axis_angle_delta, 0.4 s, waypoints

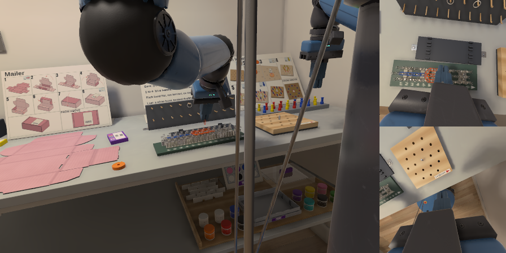R 437 -187 162, 14 0 -99, 0 -100 0, 2. L 439 154 89, 55 17 -82, 22 -97 -5, 1. Base. Camera -223 172 250, 96 5 -28, 2 -100 -8

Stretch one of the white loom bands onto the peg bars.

right position: -0.2 0.0 0.1; rotation: 0.06 -1.00 -0.01 0.2; gripper: 0.6
left position: -0.7 0.1 -0.9; rotation: -0.25 -0.50 0.83 7.1; gripper: 0.5
base: 0.0 0.0 0.0
